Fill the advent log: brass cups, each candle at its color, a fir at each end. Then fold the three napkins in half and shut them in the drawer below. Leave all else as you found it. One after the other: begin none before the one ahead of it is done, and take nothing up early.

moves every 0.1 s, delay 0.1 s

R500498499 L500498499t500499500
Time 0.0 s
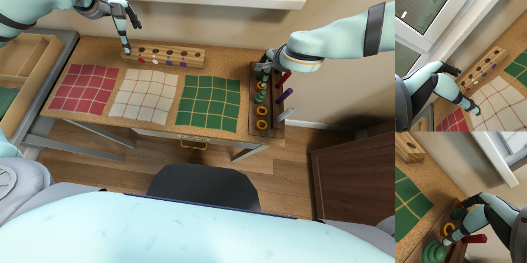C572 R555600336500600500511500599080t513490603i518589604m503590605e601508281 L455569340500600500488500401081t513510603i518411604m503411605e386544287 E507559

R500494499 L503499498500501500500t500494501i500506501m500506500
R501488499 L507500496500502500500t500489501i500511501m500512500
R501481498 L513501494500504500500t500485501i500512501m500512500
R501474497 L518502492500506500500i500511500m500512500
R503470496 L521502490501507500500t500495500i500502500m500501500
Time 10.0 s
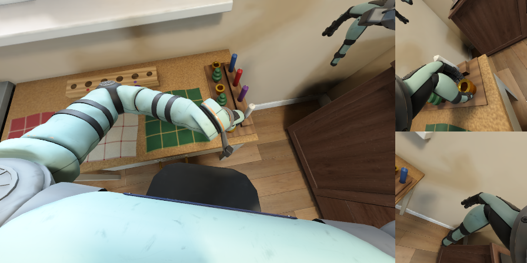C572 R584568329500600500511500599080t513490603i518589604m503590605e624505247 L528614292500600500420500440029t513483604i518441605m503442605e439584302 E507559

L499491499
L498482499
L497474500
L493470501500499500500
L480472501500498500500
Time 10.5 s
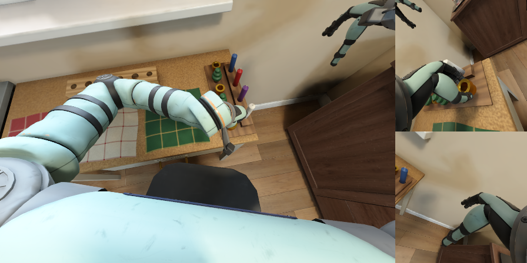C572 R584568329500600500511500599080t513490603i518589604m503590605e624505247 L527606292500600500420500440029t512483604i518442605m503442605e440580304 E507559

L468477503500496500500
L460482504500494500500
L458485505500494500500
L463489505500495501500e468513486
L474492503500496501500e496567460
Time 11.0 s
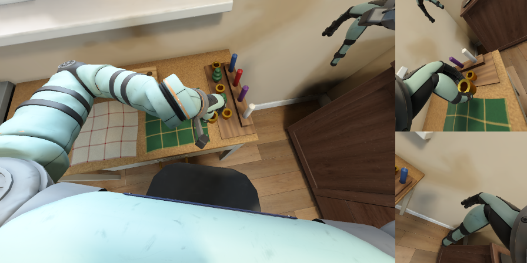C572 R584568329500600500511500599080t513490603i518589604m503590605e624505247 L508595294501600500426501433029t512483604i518442605m503442605e426571306 E507559

L485497502500497500500e517578452
L493500502e513541472
hold
hold
hold
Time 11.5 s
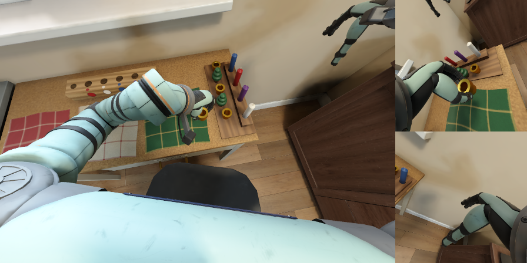C572 R584568329500600500511500599080t513490603i518589604m503590605e624505247 L503594295501600500428500431029t512483604i518442605m503442605e427594292 E507559

L495498506500498501500
L491497514500496501500
L486496522500494500500e488500496
L481495529500492500500e486500494
L478495534500490500500e485498496
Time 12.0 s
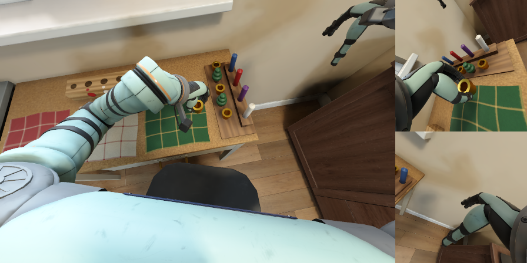C572 R584568329500600500511500599080t513490603i518589604m503590605e624505247 L498593303500600500433500426029t512483604i518442605m503442605e424593291 E507559

L477495537501489500500e485497497
L476495537501489500500e487497497
L473495535501489501500e487496497
L467496527501489501500e482498493
L461498518501489500500e477500487
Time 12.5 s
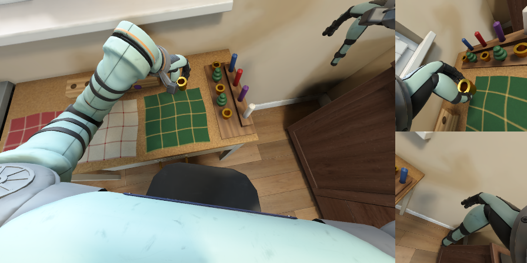C572 R584568329500600500511500599080t513490603i518589604m503590605e624505247 L484591323499600500450499414029t512483604i518442605m503442605e415591289 E507559

L457500512500489500500e474501482
L455501510500489500500e474501479
L454501509501489501500e475501478
L454502509501489501500e478501478
L455502509500490500500e480500479
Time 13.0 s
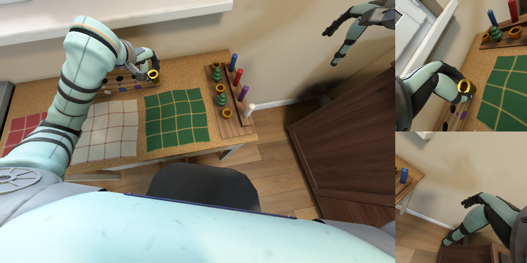C572 R584568329500600500511500599080t513490603i518589604m503590605e624505247 L460592330500600500469500405029t512483604i518442605m503442605e401591279 E507559

L455501508500490500500e483500480
L454501506500490501500e485500479
L454500504500490501500e487500479
L454500503500491501500e488500479
L454500502500491501500e489500480
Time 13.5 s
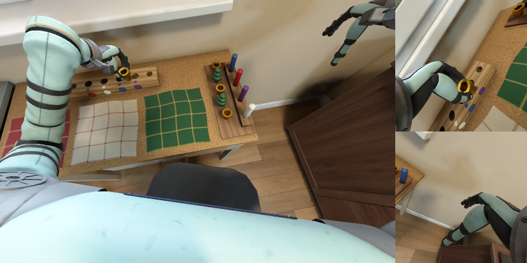C572 R584568329500600500511500599080t513490603i518589604m503590605e624505247 L434594334500600500487500401029t512483604i518442605m503442605e391591266 E507559

L454500501500491501500e491500482
L454500501500492501500e492501483
L454500501500492501500e494501486
L455500501500491500500
L457503502500492500500
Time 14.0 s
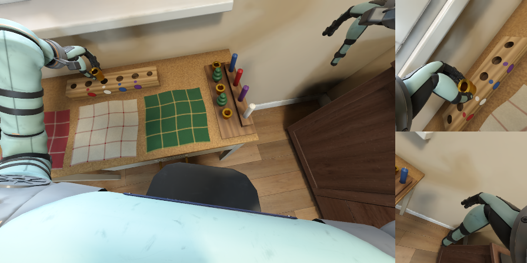C572 R584568329500600500511500599080t513490603i518589604m503590605e624505247 L408594335500600499503499400029t512483604i518442605m503442605e386591256 E507559

L460507502501494501500
L469513502501496501500e506509494
L480516503500498501500e509511497
L489513502
L495508501
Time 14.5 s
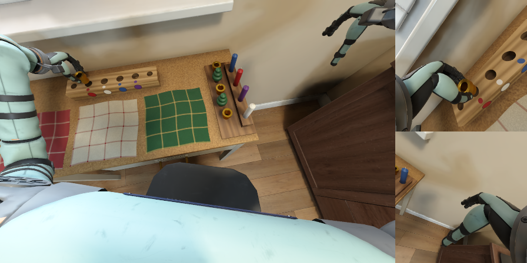C572 R584568329500600500511500599080t513490603i518589604m503590605e625505247 L391601337500600500512500401029t512483604i518442605m503442605e387593251 E507559

L498503500
hold
L501498499
hold
hold
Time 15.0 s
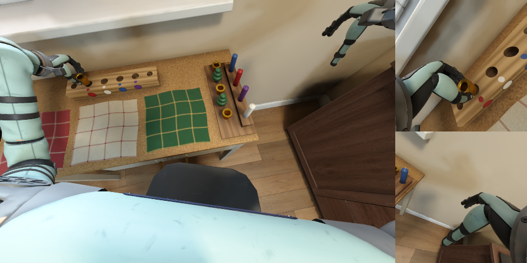C572 R584568329500600500511500599080t513490603i518589604m503590605e624505247 L390603337499600500512500401029t512483604i518442605m503442605e388595250 E507559

hold
L501498499
hold
L501498499
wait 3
L500499500
L500501500t503480495i499513497
L501502499
L501503499
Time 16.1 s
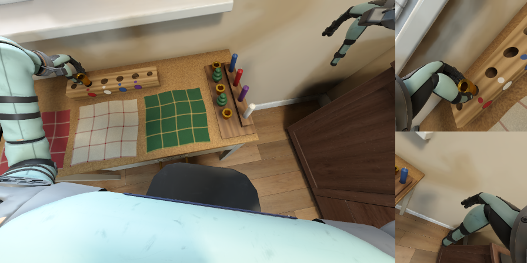C572 R584568329500600500511500599080t513490603i518589604m503590605e624505247 L390603338499600500512500401029t512483604i518442605m503442605e388595251 E507559

L500503499
L500503499
L500503499
L500503499
L501503499
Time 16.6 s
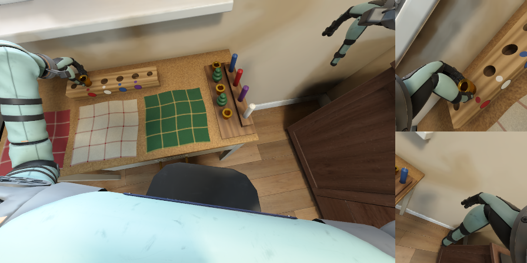C572 R584568329500600500511500599080t513490603i518589604m503590605e624505247 L390606338499600500512500401029t514483604i517441606m503443605e389596250 E507559

L501503499
L500503499t500480495
L500503499
L500503499
L500503499
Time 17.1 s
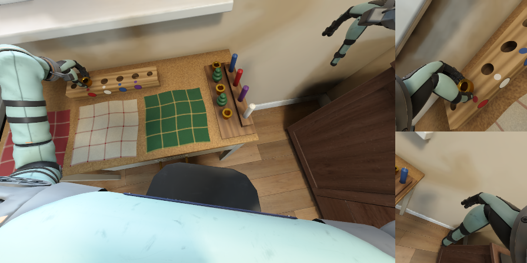C572 R584568329500600500511500599080t513490603i518589604m503590605e624505247 L390609338499600500512500401029t513483604i517441606m503442605e390597249 E507559

L501502499
hold
L500501499
hold
hold
L500499499
